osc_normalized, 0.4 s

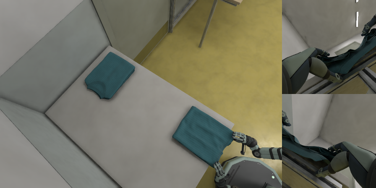R 490 -86 3, 90 42 5, -5 -1 100, 76, tips 12 -5 105, 17 83 106, 3 86 105, -11 84 102. L 483 107 -9, 88 -47 6, 6 0 -100, 76, tips 13 4 105, 17 -85 105, 4 -85 105, -11 -83 102. Base. Camera 758 299 1154, 31 -22 -93, -77 -63 -11

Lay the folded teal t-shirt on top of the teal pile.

[-0.013, 0.004, 0.029, -0.001, 0.002, -0.031, -0.70, 0.000, 0.007, -0.004, -0.001, -0.029, -0.001, 0.000, -0.041, 0.000, 0.000, -0.033, 0.000, -0.012, 0.000, 0.038, -0.011, -0.003, 0.035, -0.62, 0.001, -0.006, -0.008, -0.001, 0.025, -0.002, 0.000, 0.045, 0.000, 0.000, 0.029, 0.000, 0.000, 0.000, 0.000]
